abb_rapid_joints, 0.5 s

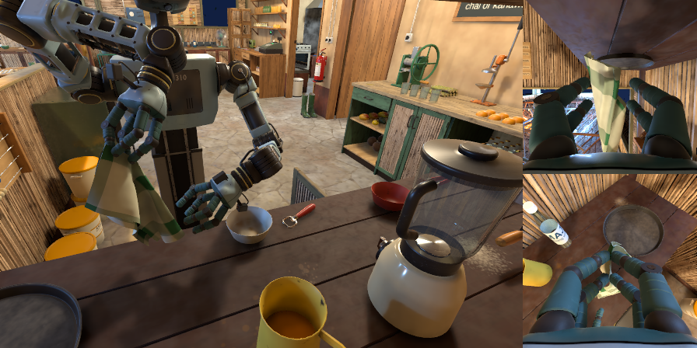R joints 133 13 -118 92 -89 93 23, 543 -121 1192, 49 -50 -71, -71 -71 0, 0, tips 19 -7 132, 19 8 132, -19 6 132, -19 -8 132. L joints 33 16 -27 88 -99 71 35, 531 -21 1006, 11 -90 -42, 99 12 0, 51, tips 18 34 131, 19 -34 131, -19 -34 131, -19 34 131. Torso joints 738. Camera 1038 -49 1400, -80 33 -50, 37 93 2
T_ROB_R: MoveAbsJ [132.9,12.6,-117.6,92.2,-89.3,93.2,22.9], vmax, fine, tool0;
T_ROB_R: g_MoveTo 0.0;
T_ROB_R: Set_thumb [19.4,-6.6,132.0];
T_ROB_R: Set_index [18.6,8.4,131.6];
T_ROB_R: Set_middle [-18.6,6.1,131.7];
T_ROB_R: Set_ring [-18.6,-7.6,132.4];
T_ROB_L: MoveAbsJ [33.0,15.8,-27.0,88.0,-98.6,71.0,34.8], vmax, fine, tool0;
T_ROB_L: g_MoveTo 51.5;
T_ROB_L: Set_thumb [18.5,33.7,131.1];
T_ROB_L: Set_index [18.6,-33.9,130.8];
T_ROB_L: Set_middle [-18.6,-34.1,131.3];
T_ROB_L: Set_ring [-18.6,34.0,131.2];
Set_torso [738.5];

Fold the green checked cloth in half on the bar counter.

T_ROB_R: Set_thumb [18.7,26.4,108.0];
T_ROB_R: Set_index [18.6,-35.8,93.4];
T_ROB_R: Set_middle [-18.6,-36.4,92.7];
T_ROB_R: Set_ring [-18.6,36.3,92.9];
T_ROB_L: MoveAbsJ [34.0,11.6,-30.6,84.4,-101.6,67.3,34.7], vmax, fine, tool0;
T_ROB_L: Set_index [18.6,-33.6,130.8];
T_ROB_L: Set_middle [-18.6,-33.5,131.4];
T_ROB_L: Set_ring [-18.6,34.5,131.4];
